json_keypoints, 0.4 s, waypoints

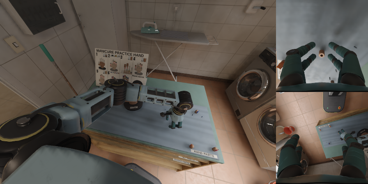R 334 -242 456, 0 0 -100, 0 100 0, 112, tips 19 -66 131, 19 66 131, -19 66 131, -19 -66 131. L 458 -15 42, 0 0 -100, 80 59 0, 32, tips 19 24 131, 19 -24 131, -19 -24 131, -19 24 131. Base. Head 29 49. Camera 122 36 631, 58 32 -75, 48 -88 0
{"right": {"points": [333.8, -242.4, 575.6, 333.6, -308.0, 455.5, 333.6, -176.4, 455.7], "thumb": [18.6, -65.9, 131.2], "index": [18.6, 65.7, 131.2], "middle": [-18.6, 65.7, 131.2], "ring": [-18.6, -65.7, 131.2]}, "left": {"points": [457.3, -15.3, 161.6, 478.7, 0.2, 41.6, 436.6, -31.0, 41.5], "thumb": [18.6, 24.1, 131.3], "index": [18.6, -24.5, 131.3], "middle": [-18.6, -24.4, 130.9], "ring": [-18.6, 24.4, 131.4]}, "base": [0.0, 0.0, 0.000], "head": [0.499, 0.853]}

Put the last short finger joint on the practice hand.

{"right": {"points": [333.7, -241.5, 575.8, 333.5, -307.2, 455.7, 333.5, -175.5, 455.9]}, "left": {"points": [457.2, -16.0, 147.6, 478.8, 0.2, 27.7, 436.4, -31.0, 27.4], "thumb": [18.6, 24.4, 131.3], "index": [18.6, -25.2, 131.3], "middle": [-18.6, -23.9, 132.0], "ring": [-18.6, 24.8, 132.4]}, "base": [0.0, 0.7, 0.000], "head": [0.490, 0.853]}
